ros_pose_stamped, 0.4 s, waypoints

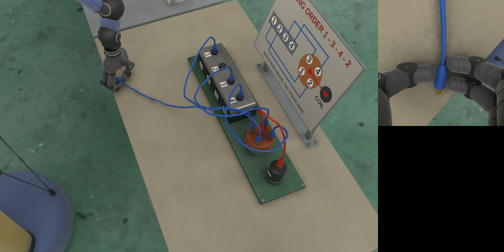R 376 -606 2, -1 1 -100, -80 60 1, 12, tips 0 -18 158, 15 16 160, -15 17 160. Base. Camera -581 -921 1251, 52 2 -85, 3 -100 -1
pose: {position: {x: 0.3756, y: -0.6061, z: 0.0018}, orientation: {x: 0.445, y: -0.895, z: -0.004, w: 0.003}}
gripper: {position: 0.0119}
thumb: {thumb_x: 0.0000, thumb_y: -0.0176, thumb_z: 0.1582}
index: {index_x: 0.0152, index_y: 0.0164, index_z: 0.1599}
middle: {middle_x: -0.0152, middle_y: 0.0171, middle_z: 0.1598}
base: {forward: 0.0000, left: 0.0000, turn_left: 0.000}

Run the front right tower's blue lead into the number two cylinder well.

pose: {position: {x: 0.3755, y: -0.6059, z: -0.0007}, orientation: {x: 0.445, y: -0.896, z: -0.005, w: 0.003}}
gripper: {position: 0.0137}
thumb: {thumb_x: 0.0000, thumb_y: -0.0211, thumb_z: 0.1588}
index: {index_x: 0.0152, index_y: 0.0129, index_z: 0.1598}
middle: {middle_x: -0.0152, middle_y: 0.0186, middle_z: 0.1605}
base: {forward: -0.0001, left: 0.0000, turn_left: 0.000}
